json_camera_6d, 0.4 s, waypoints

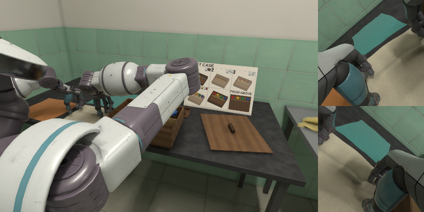R -305 41 1088, 2 90 44, 22 -43 87, 48, tips 21 24 153, 29 92 155, 6 92 154. L -494 13 1139, -6 88 47, -38 41 -83, 48, tips 21 -24 153, 30 -92 155, 6 -92 155. Base. Camera 1334, 3 -90 -43
{"right": {"position": [-0.305, 0.041, 1.088], "rotation": [-0.975, -0.076, 0.211, 0.223, -0.431, 0.875], "gripper": 0.048, "thumb": [0.021, 0.024, 0.153], "index": [0.029, 0.092, 0.155], "middle": [0.006, 0.092, 0.154]}, "left": {"position": [-0.494, 0.013, 1.139], "rotation": [0.922, 0.229, -0.312, -0.383, 0.410, -0.828], "gripper": 0.048, "thumb": [0.021, -0.024, 0.153], "index": [0.030, -0.092, 0.155], "middle": [0.006, -0.092, 0.155]}, "base": [0.000, 0.000, 0.000]}

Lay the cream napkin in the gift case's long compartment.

{"right": {"position": [-0.304, 0.035, 1.088], "rotation": [-0.975, -0.078, 0.209, 0.222, -0.430, 0.875], "gripper": 0.073, "thumb": [0.021, 0.010, 0.153], "index": [0.029, 0.106, 0.155], "middle": [0.006, 0.106, 0.154]}, "left": {"position": [-0.493, 0.009, 1.138], "rotation": [0.922, 0.229, -0.313, -0.383, 0.408, -0.829], "gripper": 0.072, "thumb": [0.022, -0.011, 0.153], "index": [0.030, -0.106, 0.155], "middle": [0.006, -0.106, 0.155]}, "base": [0.000, 0.000, -0.001]}
